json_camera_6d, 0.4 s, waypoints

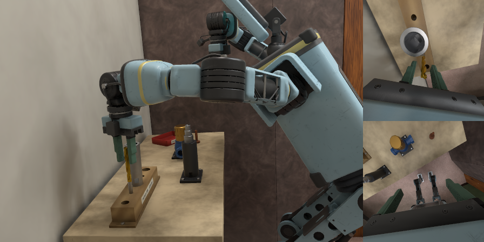R 157 -192 1328, 8 97 22, 41 -23 88, 110. L -154 104 912, 8 97 21, 82 6 -57, 37. Base. Camera 445, -8 -97 -22
{"right": {"position": [0.157, -0.192, 1.328], "rotation": [-0.910, -0.017, 0.415, 0.407, -0.233, 0.883], "gripper": 0.110}, "left": {"position": [-0.154, 0.104, 0.912], "rotation": [0.570, -0.222, 0.791, 0.818, 0.055, -0.573], "gripper": 0.037}, "base": [0.000, 0.000, 0.000]}

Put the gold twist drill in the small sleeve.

{"right": {"position": [0.157, -0.192, 1.328], "rotation": [-0.910, -0.017, 0.415, 0.407, -0.232, 0.883], "gripper": 0.110}, "left": {"position": [-0.154, 0.104, 0.912], "rotation": [0.570, -0.222, 0.791, 0.818, 0.060, -0.572], "gripper": 0.000}, "base": [0.000, 0.000, 0.000]}
